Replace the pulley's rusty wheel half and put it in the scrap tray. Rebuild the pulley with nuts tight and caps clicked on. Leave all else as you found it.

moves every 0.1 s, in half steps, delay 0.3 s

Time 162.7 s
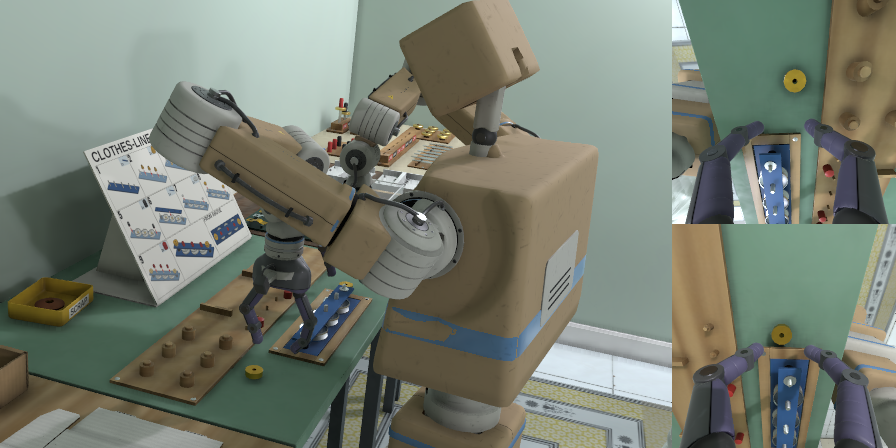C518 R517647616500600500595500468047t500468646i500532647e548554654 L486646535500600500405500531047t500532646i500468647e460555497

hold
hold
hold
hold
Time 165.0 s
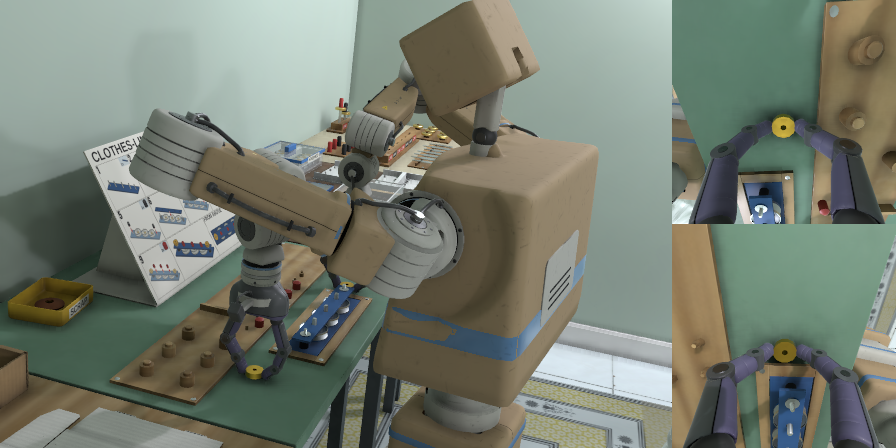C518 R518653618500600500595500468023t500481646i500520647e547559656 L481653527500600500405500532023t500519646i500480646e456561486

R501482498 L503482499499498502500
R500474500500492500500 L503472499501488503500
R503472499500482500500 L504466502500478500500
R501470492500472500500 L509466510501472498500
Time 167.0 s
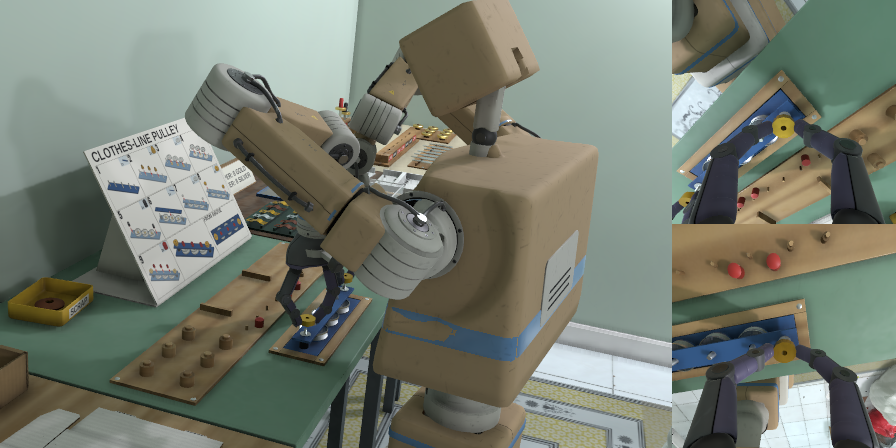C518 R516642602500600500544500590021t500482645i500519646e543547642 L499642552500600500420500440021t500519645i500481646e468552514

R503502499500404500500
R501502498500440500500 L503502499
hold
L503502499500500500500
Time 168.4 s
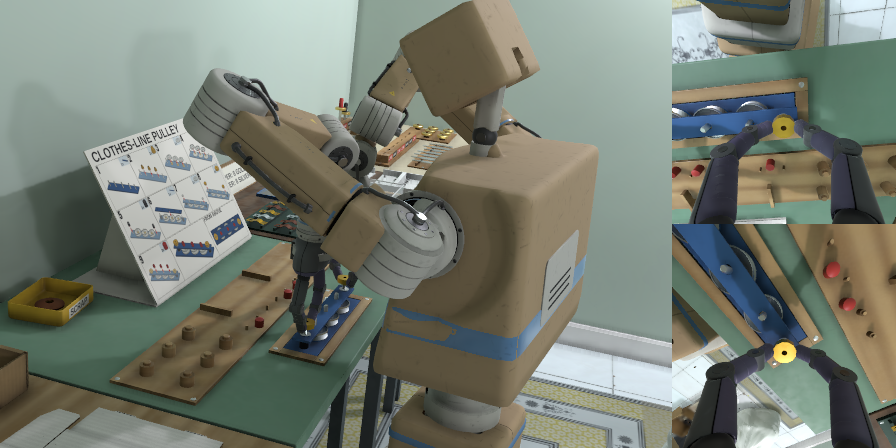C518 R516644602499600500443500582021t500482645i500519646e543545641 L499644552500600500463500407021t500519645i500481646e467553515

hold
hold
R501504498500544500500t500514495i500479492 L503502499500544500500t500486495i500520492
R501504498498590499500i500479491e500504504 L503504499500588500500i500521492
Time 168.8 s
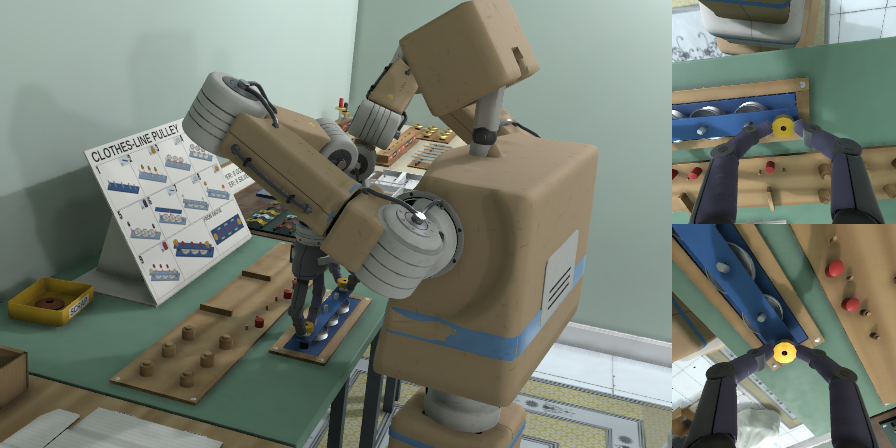C518 R516645602499600500443500582021t500482645i500519646e542547641 L499645552500600500463500407021t500518645i500481646e467554515

R503502499498606499500 L503504499498606499500
R503502499500608500500 L503502499498608499500e503490497
R501504498500608500500 L503502497500608500500
R501502498500606500500 L503502497500606500500
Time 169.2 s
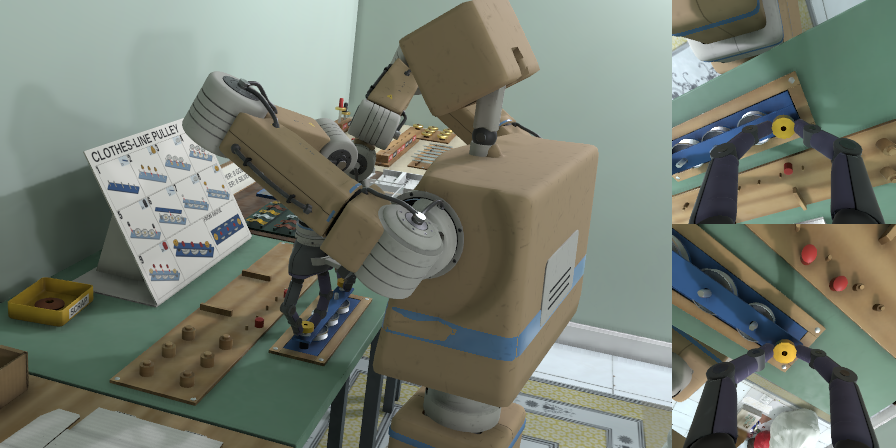C518 R516645602500600500482500598020t500482645i500519646e542547641 L499645552500600500429500430020t500518645i500481646e467554515

R503502499500608500500 L502504496500608500500
R503502499500608500500 L502504496500608500500e505492498
R503502499500608500500 L502502496500608500500
R503504499500608500500e497506501 L501502498500610500500
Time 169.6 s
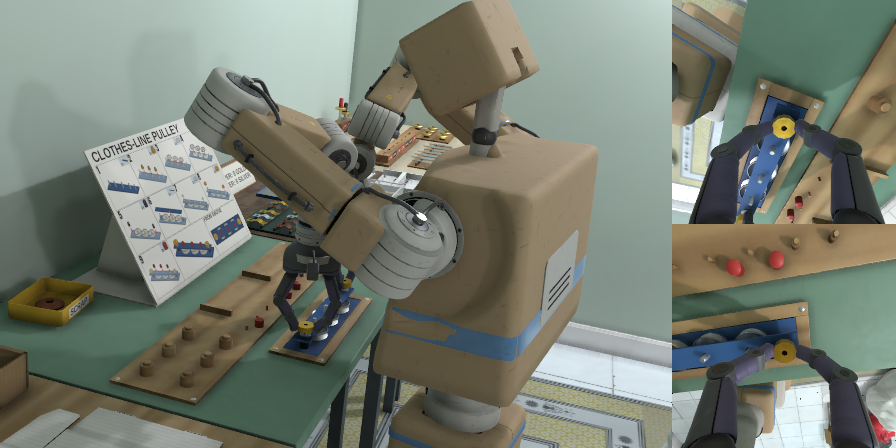C518 R516645602500600500558500582020t500482646i500519646e542549643 L499645552500600500400500503020t500519646i500482646e468553515

R502504496500608500500 L501504498500610500500
R502502496500608500500 L502504496500608500500
R501502498498610499500 L502502496499608502500e505490498
R502502496498608499500 L501502498499608502500
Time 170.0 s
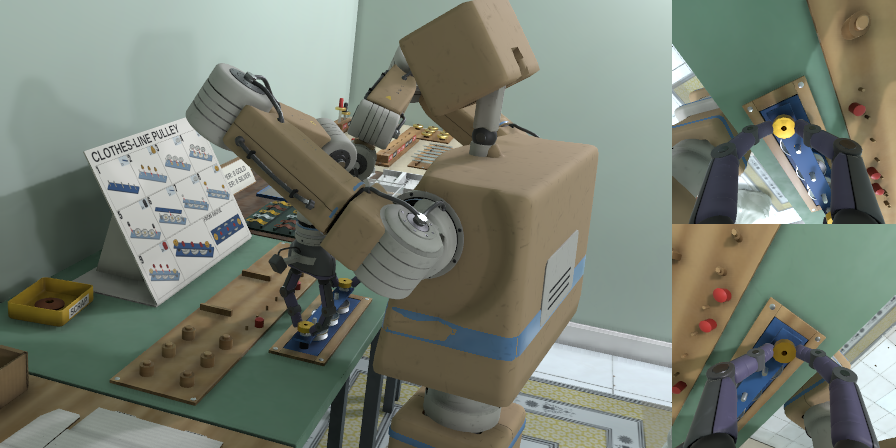C518 R516645602499600500599501516020t500482646i500519646e541552644 L499645552501600500432500574020t500519646i500482646e468551515

R502502496500606500500e497504501 L501504498500608500500
R502504496501608498500 L501504498500610500500
R501504498500610500500 L501502498500610500500e507490499
R501502498500608500500 L501502498500608500500
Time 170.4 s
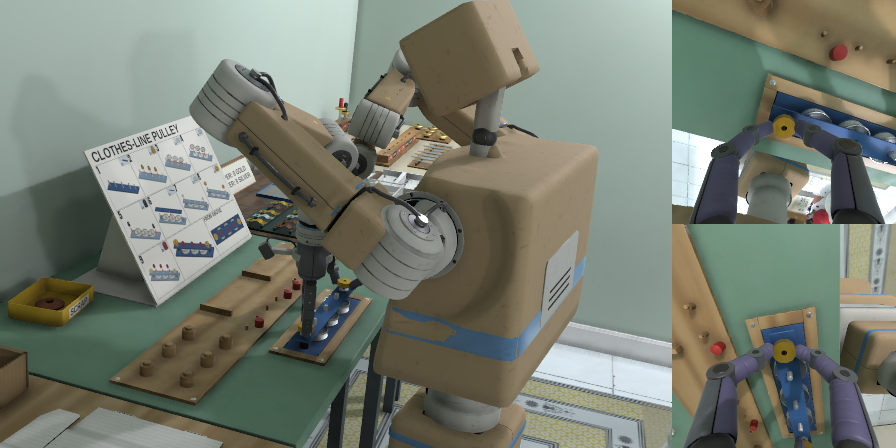C518 R516645602499600500580500441020t500481646i500518646e540554645 L499645552500600500505500600020t500519646i500482646e469550515

R501502498500608500500 L501504498500606500500
R501502498500608500500e500500500 L501504498500608500500
R501502498500608500500e504486495 L501502498500610500500
R501502498500610500500 L501502498500610500500
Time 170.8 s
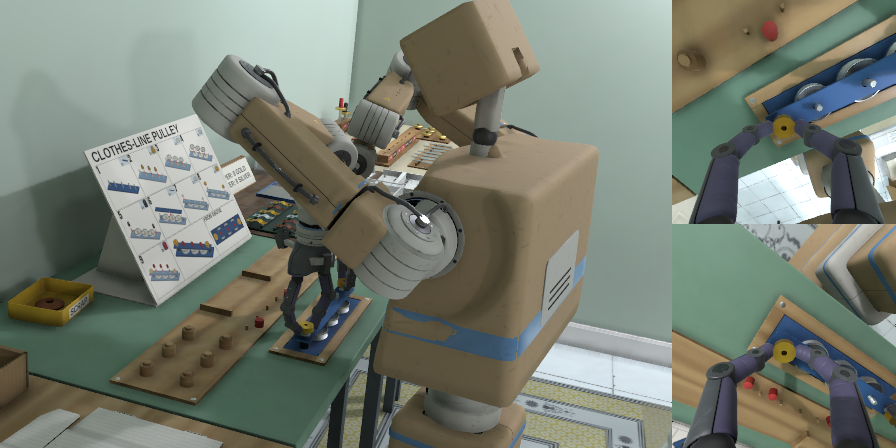C518 R516645602500600500513500401020t500481646i500518646e540556646 L499645552500600500576500565020t500519646i500482646e470549515

R501502498499608502500e501500503 L503504499500606500500e505490498
R501502498499606502500 L503504499500608500500
R501502498500608500500 L501502498500610500500
R501504498498600499500 L501504498500600500500
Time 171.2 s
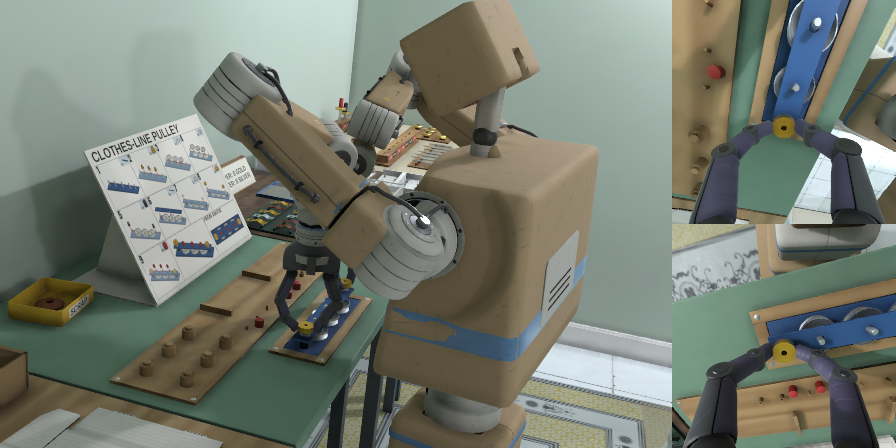C518 R516645602500600500438500422020t500481646i500518646e540555645 L499645552500600500600500491020t500519646i500482646e471548515

R501502498500566500500 L503504499500566500500
hold
R501502498500504500500
hold
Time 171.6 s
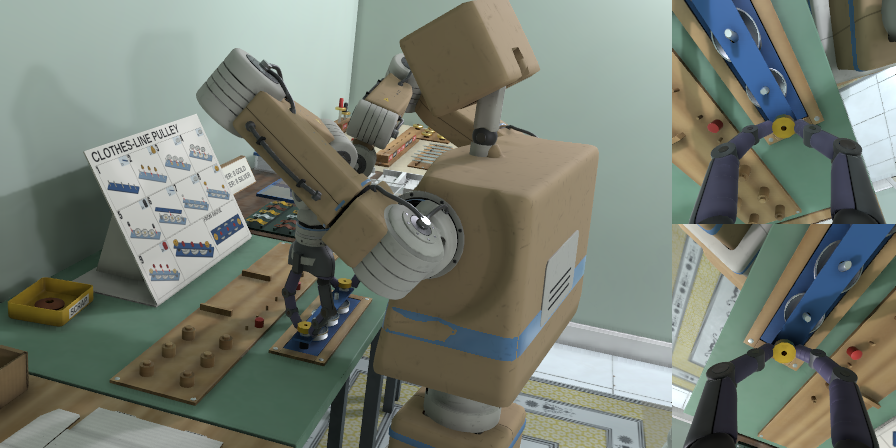C518 R516645602500600500401500484020t500481646i500518646e539557646 L499645552500600500567500426020t500519646i500482646e472546515

Rt500512496i500485495 Lt500489496i500516495
Rt500504499i500495499 Lt500496499i500505499
R501504498499498502500t500499500i500501500 L501504498500498500500t500501500i500499500
Rt500497500i500503500 L501504498500496500500t500503500i500497500
R501502498500490500500t500496500i500505500e503492499 L503504499500488500500t500505500i500496500
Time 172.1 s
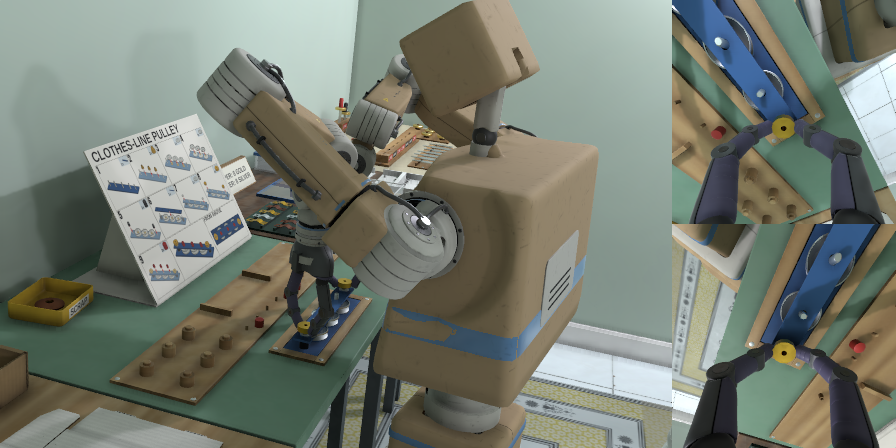C518 R516645602500600500401500489021t500481646i500519646e539558646 L499645552500600500563500423021t500519646i500481646e472546515

R503502499500452500500i500504500e504486495 L503502499500452500500e502496496
R502500501502412501500i500502500 L503500499502412501500t500503500
R503500499502392501500t500498500i500501500 L501498498502390501500i500498500
R503500499500390500500i500501500 L501500498500388500500t500501500
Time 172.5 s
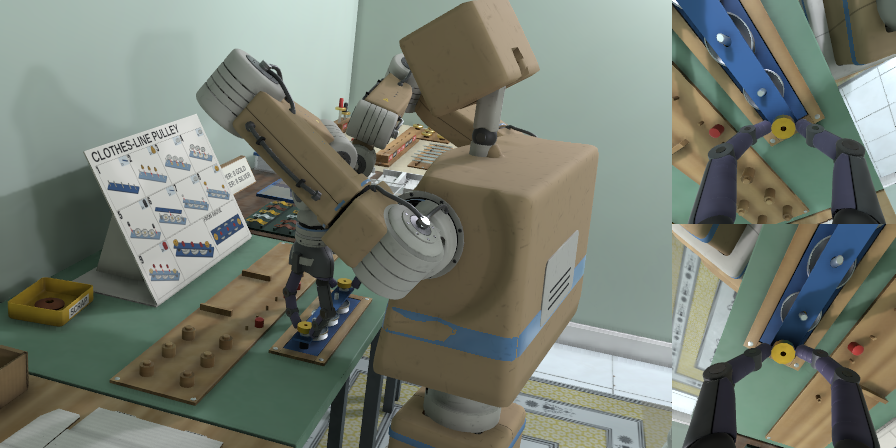C518 R516645602500600500402500482029t500477646i500522646e539557646 L499646552500600500569500428029t500523646i500478646e472547515

R503500499500388500500 L502502501500388500500
R502500501500390500500e504484495 L502500501500390500500e498500499
R501502498500390500500 L503500499500390500500
R503502499500390500500 L503502499500390500500
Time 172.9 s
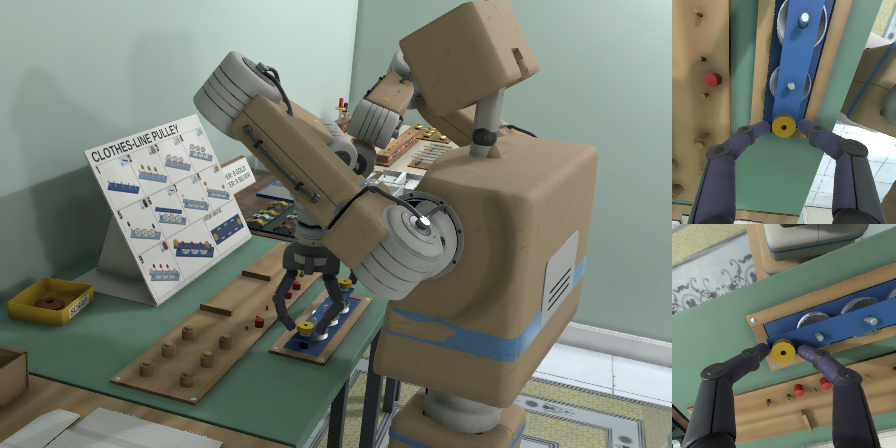C518 R516645602500600500444500417032t500475646i500524646e540555645 L499645552500600500600500500033t500525646i500476647e471547515

R503502499500388500500 L501502498500388500500
R502500501502388501500e505484493 L501500498500386500500e498502495
R501500498502388501500 L503502499500388500500
R503502497500388500500 L503502499500388500500
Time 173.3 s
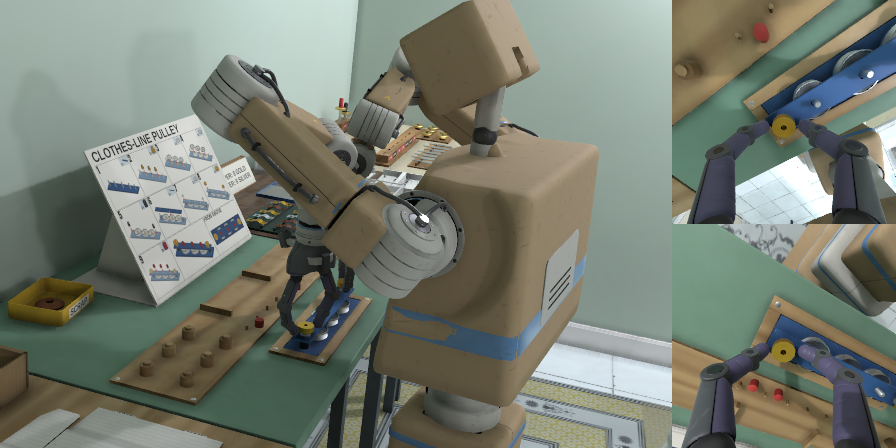C518 R516645602500600500523500403033t500475646i500524646e540553645 L499645552500600500569500573033t500525646i500475647e470549515

R503502499500390500500e506486496 L500502500500388500500
R502502501500388500500 L500502500499386502500
R500500500500388500500 L503502499499388502500e499502502
R501500498499388502500 L503502499500388500500
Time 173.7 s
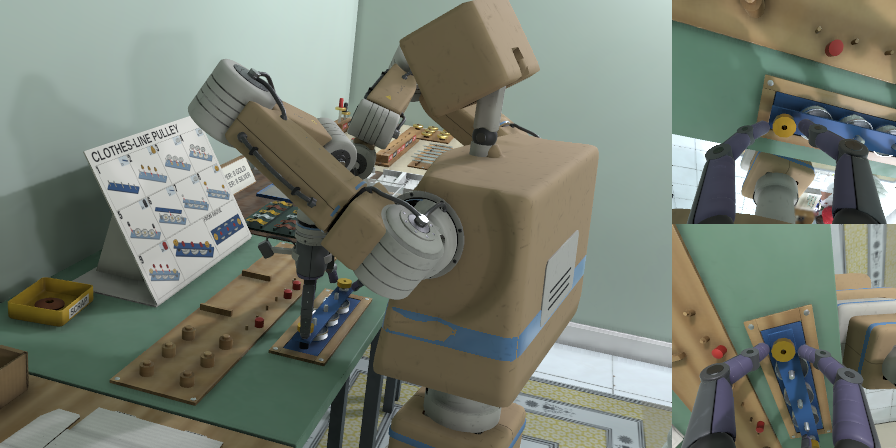C518 R516645602500600500587500451033t500475646i500524646e541551643 L499645552501600500492500600033t500525646i500475647e469550515

R503502499499388502500 L503502499500388500500
R503502499500390500500e505486493 L503500499500390500500e499502497
R500500500500390500500 L503500499500388500500
R501500498500390500500 L501502498500388500500
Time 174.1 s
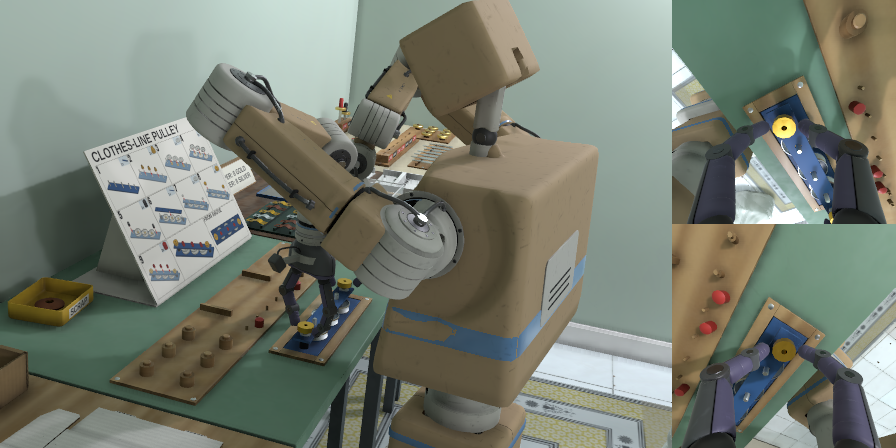C518 R516645602500600500595500532033t500475646i500524646e542549642 L499645552500600500421500561033t500525646i500475647e468551515

R503502499500388500500 L500502500500388500500
R503502499499388502500e506486492 L500502500500388500500e498502499
R503502499499390502500 L503502499500388500500
R503502499502390501500 L503502499500388500500
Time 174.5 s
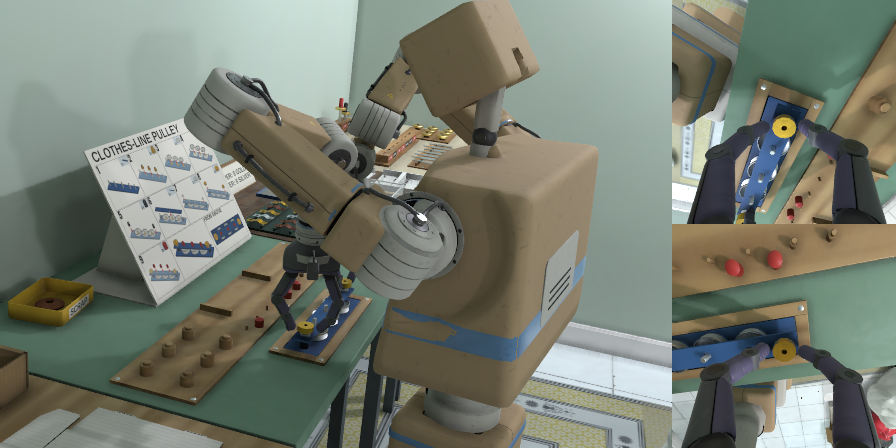C518 R516645602500600500541500591033t500475646i500524646e542546641 L499645552500600500402500482033t500525646i500475647e468553515

R502502501502390501500 L503502499500390500500
R500502500500390500500 L501502498500390500500e499502497
R503504499500388500500 L501504498500388500500
R503502499500396500500e504488491 L503504499500396500500
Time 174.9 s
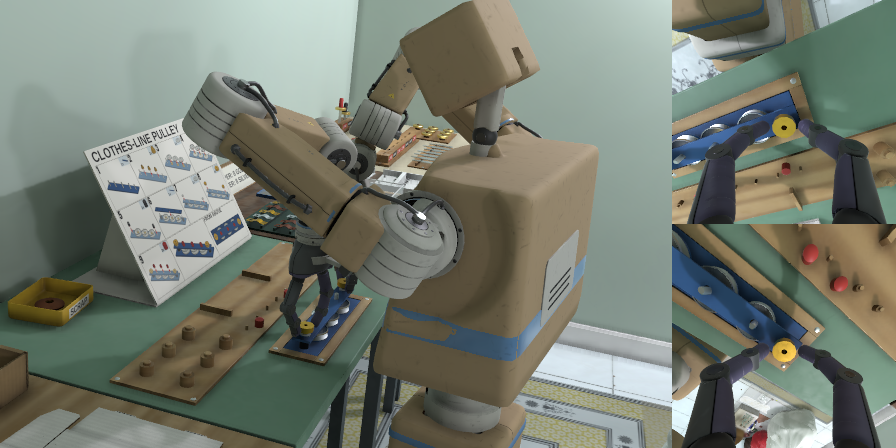C518 R516645602500600500461499592033t500475646i500524646e543544639 L499645552500600500447500415033t500525646i500475647e467554515

R501502498500432500500 L503502499500432500500
R500502500500476500500
R503502499
hold
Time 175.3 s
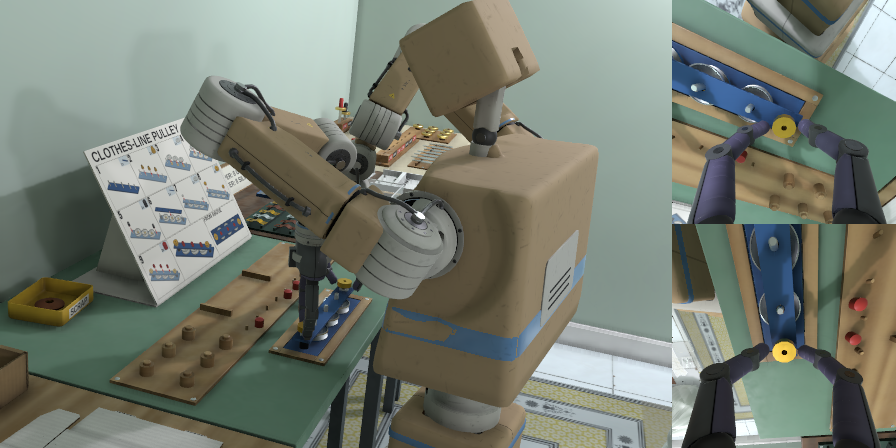C518 R516645602500600500408500539033t500475646i500524646e544542637 L499645552500600500521500402033t500525646i500475647e466556515

Rt500505500i500496501 Lt500495500i500505500
hold
Rt500505500i500495500 Li500505500
Rt500505500i500494500 Li500505500
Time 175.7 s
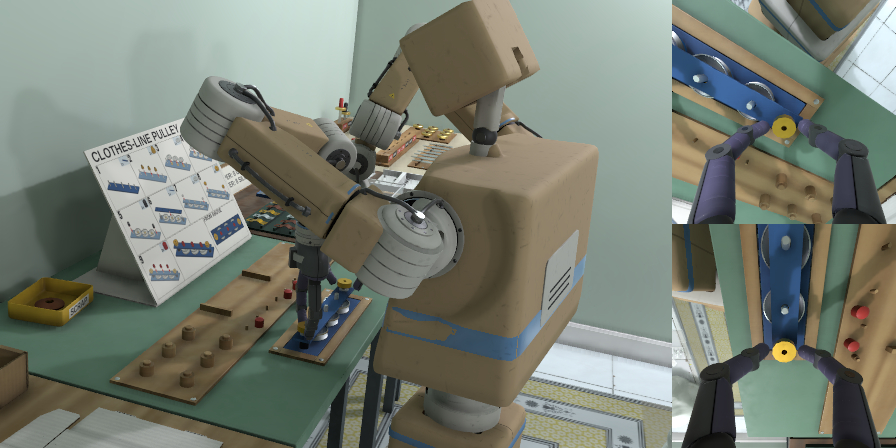C518 R516645602500600500406500534033t500475646i500524646e544542637 L499645552500600500525500403033t500525646i500475647e466556515

Rt500501500i500497500 Li500501500
Rt500506498i500491497 Lt500493498i500509497
Rt500511495i500483493 Lt500487495i500517493
Rt500516493i500477489 Lt500484494i500522491
R501502498500508500500 L503502499500506500500
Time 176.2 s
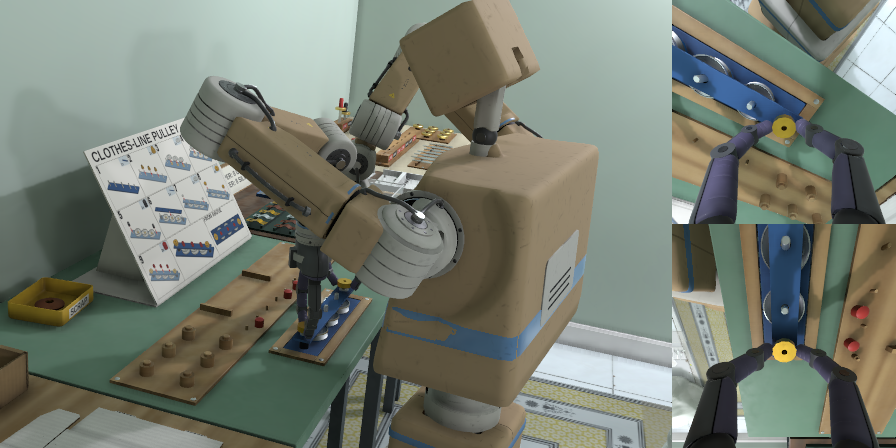C518 R516645602500600500406500535024t500480647i500520647e544542637 L499645552500600500525500403025t500521646i500480647e466556515

R501500498500546500500i500477491 L503502499500546500500i500522491
R501500498500586500500t500515494i500478491 L500502500500588500500
R503500499500608500500 L500502500500608500500e505490498
R503500499500610500500 L503500499502610501500
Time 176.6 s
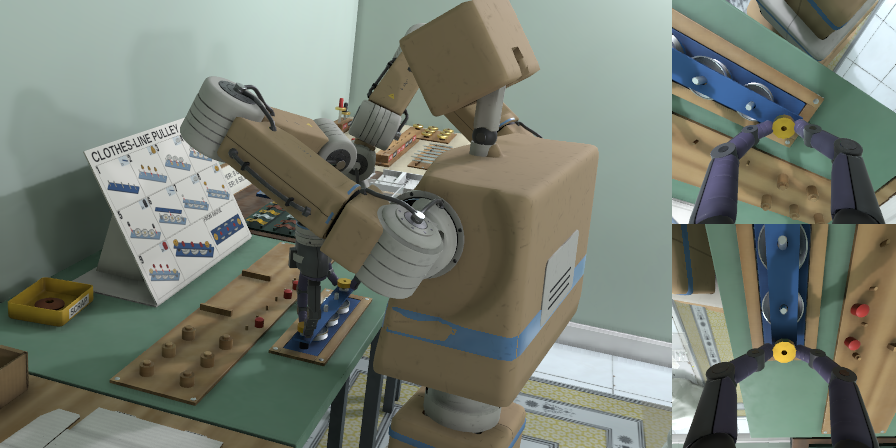C518 R516645602500600500408500540020t500481646i500518646e544542637 L499645552501600500520500402021t500519645i500481646e466556515

R501502498500610500500e500504504 L503500499502612501500
R501502498500614500500 L501502498500614500500
R502500501500614500500 L503502499499612502500
R502500501500612500500 L503502499499612502500e506488501
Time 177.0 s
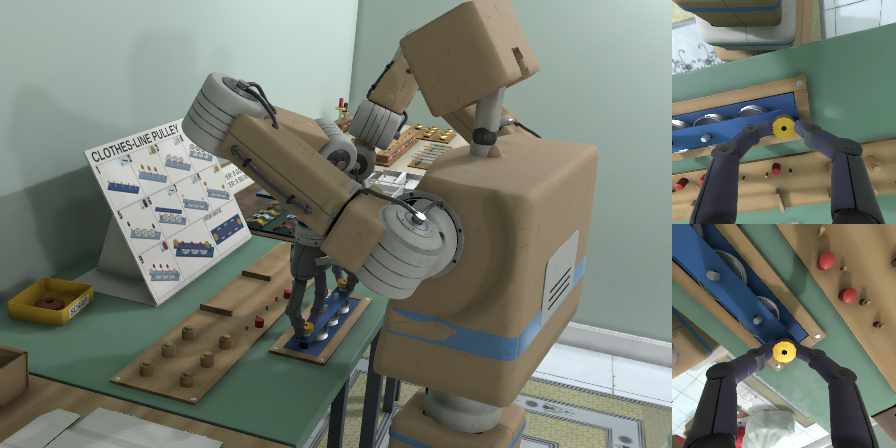C518 R516645602500600500463500593020t500482646i500519646e543545639 L499645552500600500444500417021t500519645i500482646e467554515

R503502499500612500500 L501502498500614500500
R503500499502612501500 L501502498500614500500
R502500501500612500500e499504502 L502500501500614500500
R502502501500610500500 L503502499500612500500
